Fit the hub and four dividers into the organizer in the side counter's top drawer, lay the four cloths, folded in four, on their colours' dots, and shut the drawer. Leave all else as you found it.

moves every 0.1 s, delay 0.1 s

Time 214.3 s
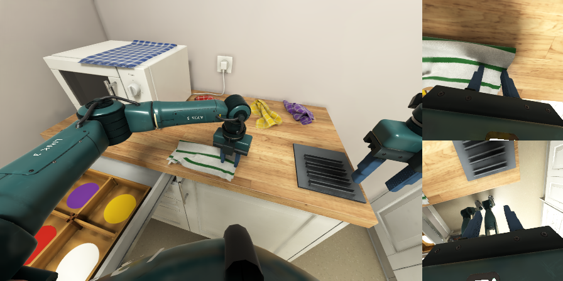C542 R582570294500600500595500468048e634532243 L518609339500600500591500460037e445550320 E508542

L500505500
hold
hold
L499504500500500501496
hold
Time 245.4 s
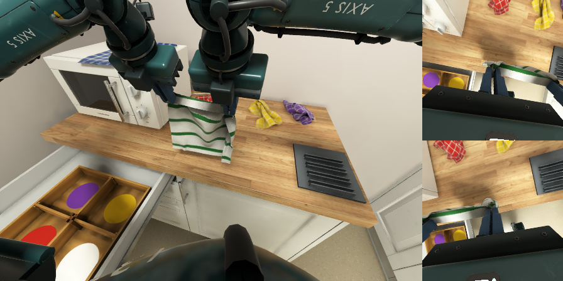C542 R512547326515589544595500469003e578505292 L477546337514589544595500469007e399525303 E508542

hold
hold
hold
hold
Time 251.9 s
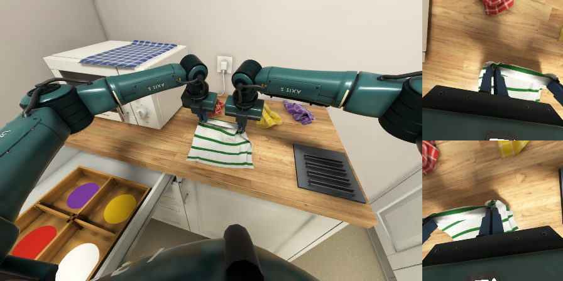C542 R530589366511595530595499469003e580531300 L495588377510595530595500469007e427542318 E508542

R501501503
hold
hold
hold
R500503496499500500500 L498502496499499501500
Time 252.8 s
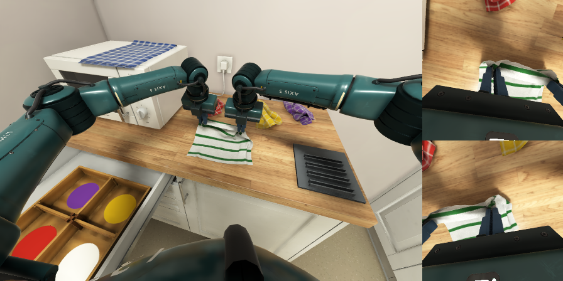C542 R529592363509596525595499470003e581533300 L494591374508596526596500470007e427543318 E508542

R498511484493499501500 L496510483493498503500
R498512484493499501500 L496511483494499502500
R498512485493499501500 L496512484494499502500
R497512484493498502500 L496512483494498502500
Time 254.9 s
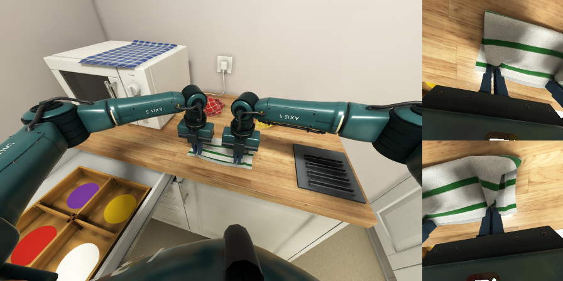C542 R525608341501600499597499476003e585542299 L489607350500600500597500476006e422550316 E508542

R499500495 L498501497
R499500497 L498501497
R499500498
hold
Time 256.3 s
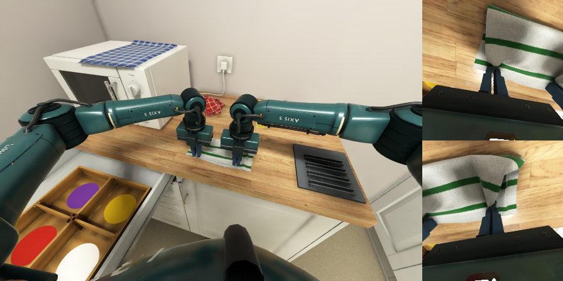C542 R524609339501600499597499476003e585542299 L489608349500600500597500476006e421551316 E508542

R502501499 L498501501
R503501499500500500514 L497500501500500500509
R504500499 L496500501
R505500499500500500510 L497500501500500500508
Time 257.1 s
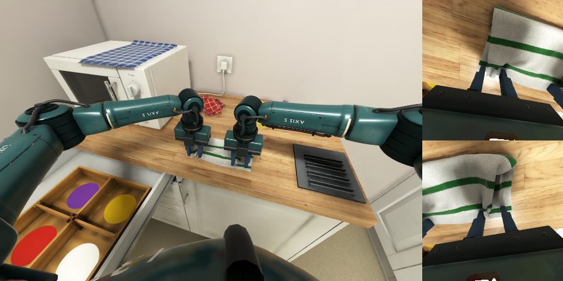C542 R527609338501600499597499476039e588542298 L486609350499600501597501476034e419551315 E508542

R505500499 L496502501
R505500499 L496502501
R504498499
L498501500500500500497
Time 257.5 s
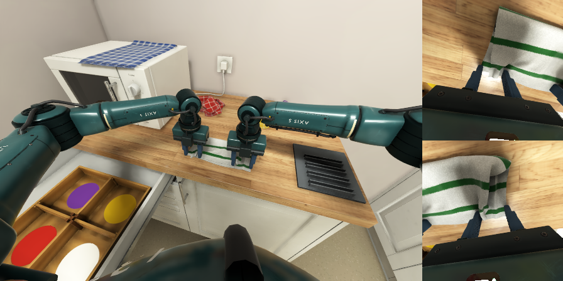C542 R529609338501600499597499476050e590542297 L485609350500600501597501476042e418551315 E508542

R500498500 L499501500500500500509
hold
hold
hold
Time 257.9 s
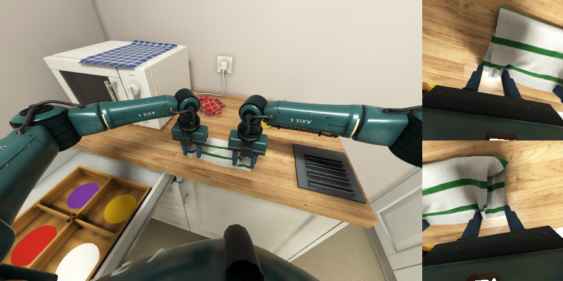C542 R529609338501600499597499476050e590542297 L484609350500600501597500476041e418551315 E508542

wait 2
R500490500 L500494500
R501479500 L500486500
R505469496 L501476500
R511465491 L501470500500500500512
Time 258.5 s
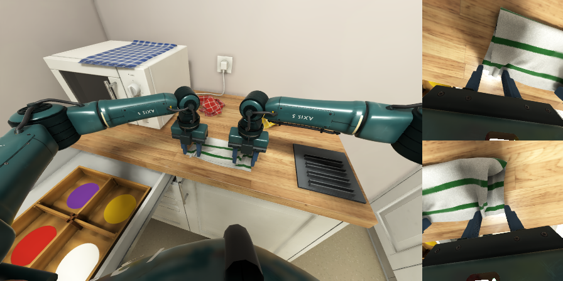C542 R530603337501600499597499476050e592538296 L484605350500600501597500476041e417548315 E508542

R520465487 L500468500
R524467483 L500468500500500501521
R527468481 L500468500
R526470482 L501469500500500500508
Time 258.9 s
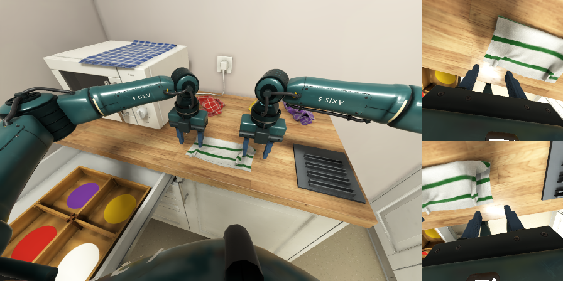C542 R538588331501600500597499476050e602531290 L484591350499600501597501476065e418542315 E508542

R520477485 L500475501
R514484490 L500483500
R508491495 L500491500
hold
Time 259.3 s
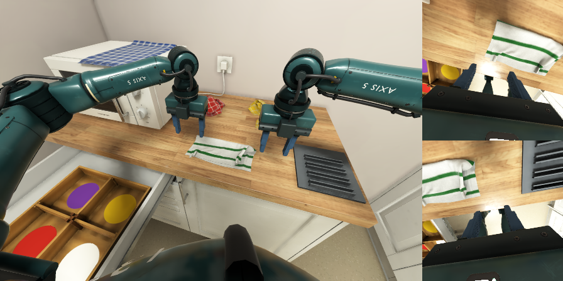C542 R546579326501600500597499476050e608528285 L485582350499600501597501476070e418538315 E508542

hold
hold
hold
R495504503500500500496
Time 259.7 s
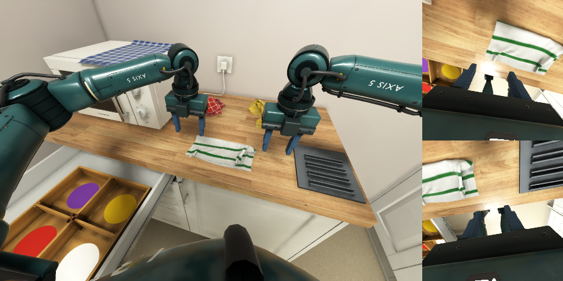C542 R546579326501600499597499476050e608528285 L485582350499600501597501476070e418538315 E508542

R490508507500500500489
R485512511
R482513513500500500493
R480515514
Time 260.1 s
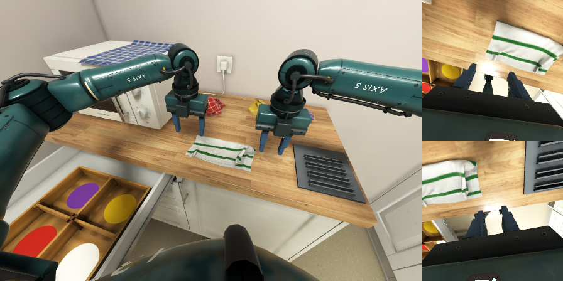C542 R542581328501600499597499476039e604529288 L485582350499600501597501476070e418538315 E508542

R480515515500500501493
R481515515
R481515515501499501494
R481516514
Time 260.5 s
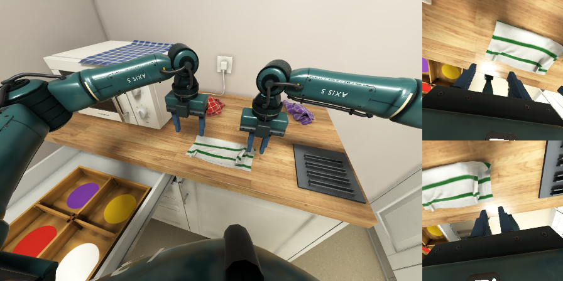C542 R533589335500600499597499476021e594533295 L485582350499600501597501476070e418538315 E508542

R481517513501500500497
R483520509
R485522507
R490525504e490508504
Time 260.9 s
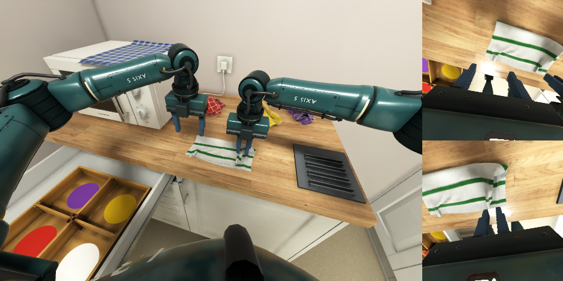C542 R526597340500600499597499476016e586538299 L485582350499600501597501476070e418538315 E508542

R495525502e495509502
R498521501
R499515500
R500508500
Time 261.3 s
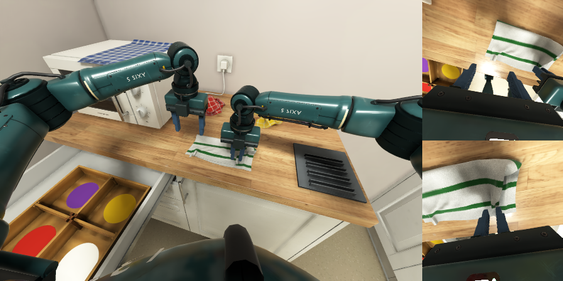C542 R523606341500600500597500476016e584541299 L485581350499600501597501476070e418538315 E508542

hold
R500500500
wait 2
R500503500
R500505500
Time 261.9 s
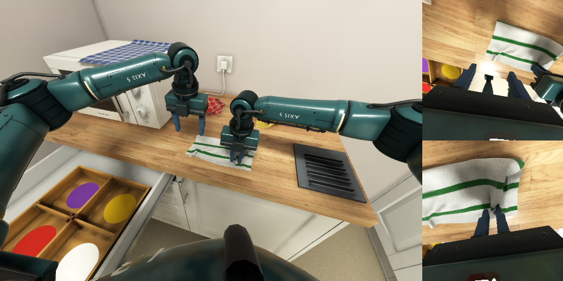C542 R523607341500600500597500476016e584541299 L485581350499600501597501476070e418538315 E508542

R500505500
R500503500
R500503500500500500497
R500503500500500500509
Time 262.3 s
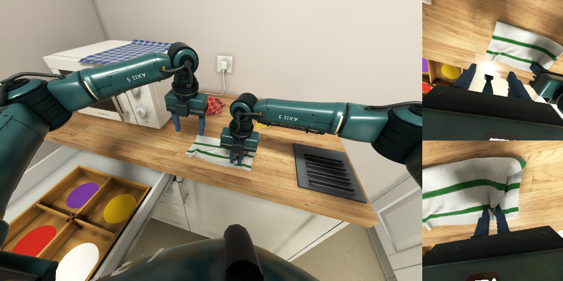C542 R523609341500600500597500476016e584542299 L485581350499600501597501476070e418538315 E508542

R500503500
R500503500500500500509
R502503500
R504503499500500500507
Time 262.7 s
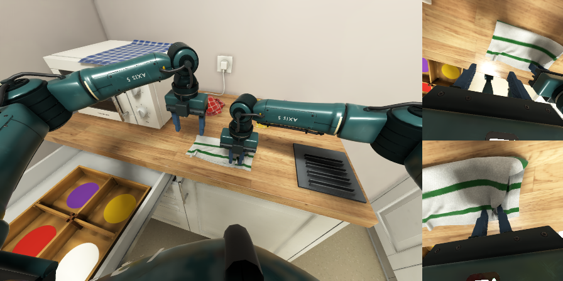C542 R523609341500600500597500476022e584542300 L485581350499600501597501476070e418538316 E508542

R505503499
R505503499499500500507
R505503499
R506503498500500500507
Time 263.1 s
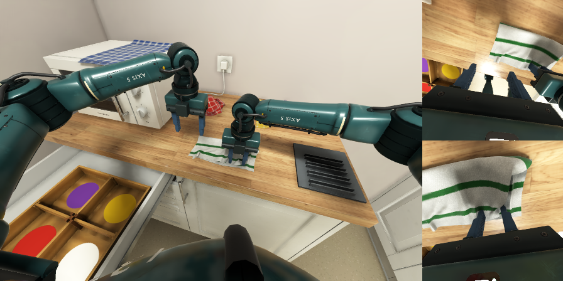C542 R525609341500600500597500476035e586542299 L485581350499600501597501476070e418538316 E508542

R506503498
R505503499499500500507
R505503499
R505503498499500500507
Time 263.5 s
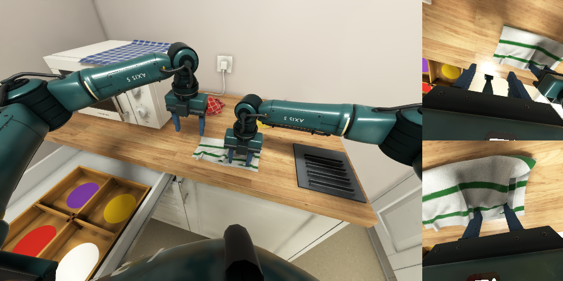C542 R527609340500600500597500476048e587542298 L485581350499600501597501476070e418538316 E508542

R505503498500500500500
R505503499
hold
hold
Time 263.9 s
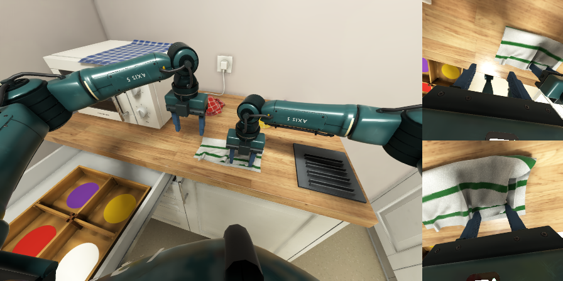C542 R528609340500600500597500476054e589542298 L485581350499600501597501476070e418538316 E508542

hold
R501501499 L503504503499500500496
R501500499 L506508505499500500488
R501498500 L509512507
R501496500 L510514507500500500490
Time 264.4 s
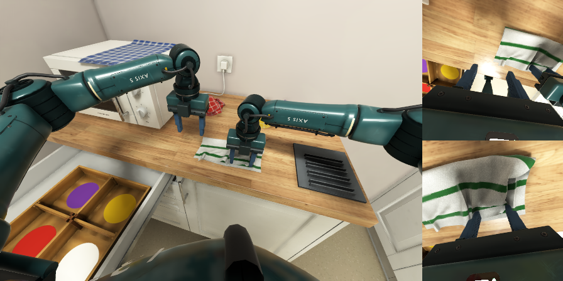C542 R528609340500600500597500476055e589542298 L486583351499600500597501476058e421539316 E508542

R500494500500501500500 L511515508
R500494500500501500496 L512516508500500500491
R500495500 L512516509
R501496500500500500478 L511515509500500499492
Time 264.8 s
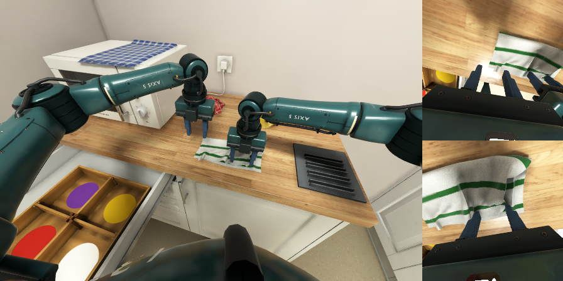C542 R528607340500600500597500476051e589541298 L491590354499600499597501476040e427542318 E508542

R503497500 L511515509
R505498500500500500466 L511515508500500500494
R505499501 L510517506
R505499501500500500475 L507519504501500500495
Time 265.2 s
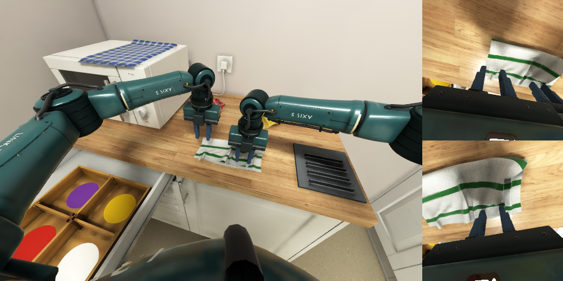C542 R530606340500600500597500475020e590540297 L496596358500600499597500476027e432545319 E508542

R505500500 L505520503
R504501500 L504518502
R503502500 L503516501
R502503500 L502511501
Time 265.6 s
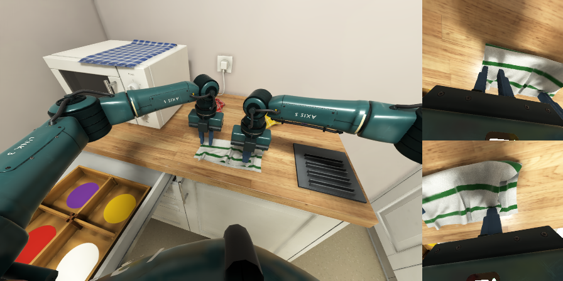C542 R532606340500600500597500476000e592540296 L498604359500600500597500476022e434549319 E508542

L501506500
L500502500500500500497
L500500500
hold
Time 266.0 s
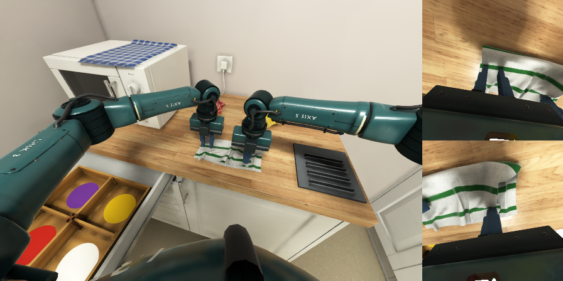C542 R532606340500600500597500476000e592540296 L498606359500600500597500476019e435550319 E508542

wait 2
R500502500 L500501500
R500505500 L500504500
R500507500 L500506500
R500505500 L500504500
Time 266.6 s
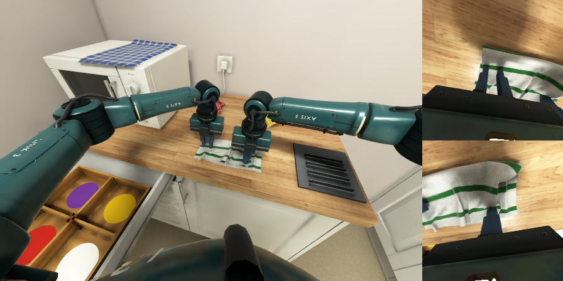C542 R532607340500600500597500475000e592541296 L498607360500600500597500476019e435550319 E508542

R500503500 L500502500
L500502500
R500502500 L500502500
L500502500
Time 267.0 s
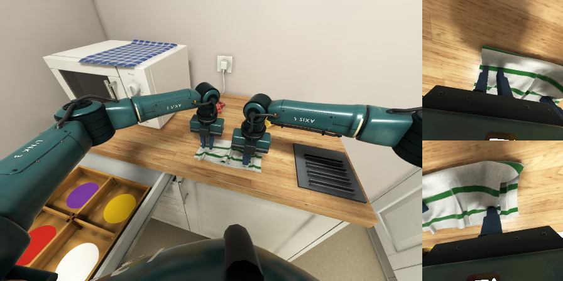C542 R532609340500600500597500476000e592542297 L498608360500600500597500476019e435550319 E508542

R502502499 L500503500
R505502498
R507502497 L500502500
R508502496
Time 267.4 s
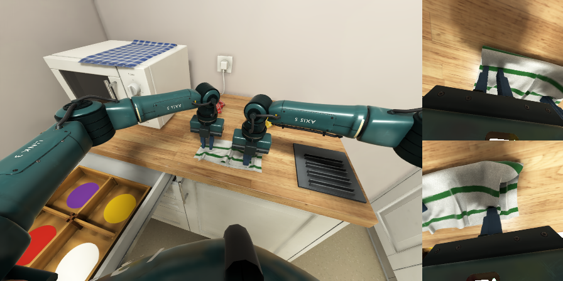C542 R533609340500600500597500475000e593542296 L498608360500600500597500476019e435551319 E508542

R509502496
R509502496
R509502496
R508502496
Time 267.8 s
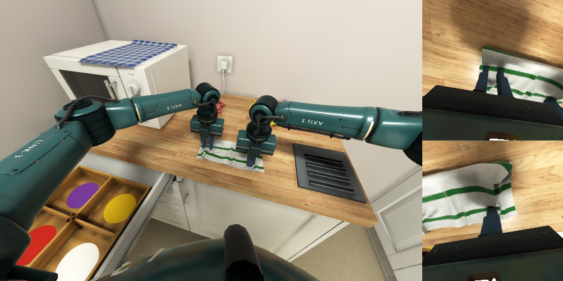C542 R536609338500600500597500476000e596542294 L498608360500600500597500476019e435551319 E508542

R508502496
R509502496499500499500
R509502496
R509502496
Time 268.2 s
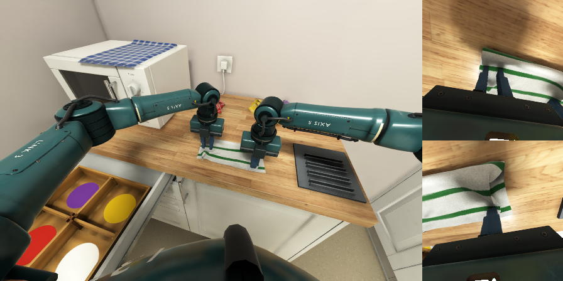C542 R539609337500600500597500476000e598542293 L498608360500600500597500476019e435550319 E508542

R507502496
hold
hold
hold
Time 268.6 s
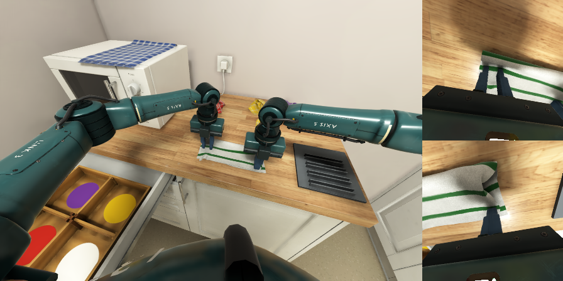C542 R541609335500600500597500476000e600541292 L499608360500600500597500476019e435550319 E508542

R501492500 L499498500
R503481499500500500510 L499492500
R508471495500500500507 L499486500
R515467490500500500509 L501482500500500500509
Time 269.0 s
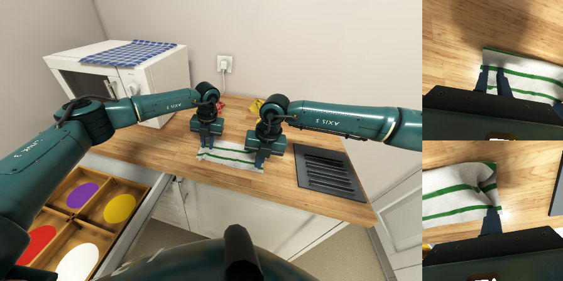C542 R542605335500600500597500476001e601540291 L498607359500600500597500476019e435550319 E508542

R522468485 L504483499500501500500
R527469482500500500508 L508485499500501500521
R529470481 L513488498500502500500
R529472481500500500506 L516491497500503500523
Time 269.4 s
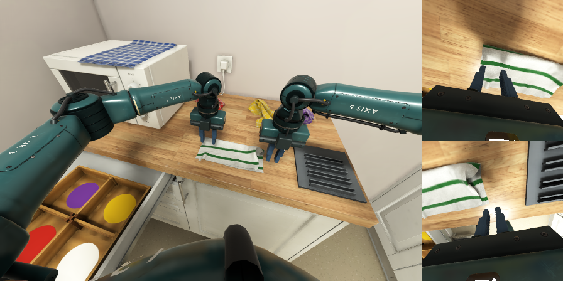C542 R551590328500600500597500475016e612532282 L500599359500600500597500475041e437546320 E508542

R529474479 L518493496500503500500
R528477477499500499505e522490472 L518494496500503500517
R527481473e521491470 L518499495
R527485468499499500505 L518504494500501500509
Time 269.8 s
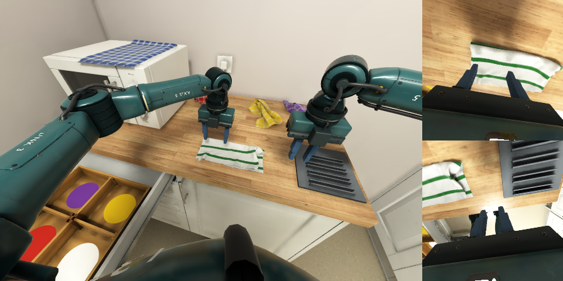C542 R564580319500600500597500476027e622529269 L508597357500600500596500471068e443545320 E508542

R527488466 L517507494
R527488466500500500505 L518507494500500500509
R527488466 L517507494
R526488467499500499503 L517507494500500500505
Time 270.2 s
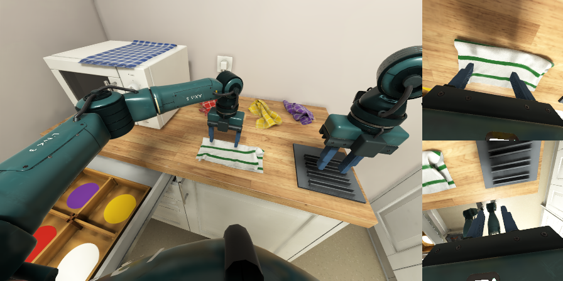C542 R573575306500600500597500476037e629530257 L514599355500600500596500470085e448546320 E508542

R521490474 L514505494
R514494482 L509504496
R507497491 L504503499
L501501500
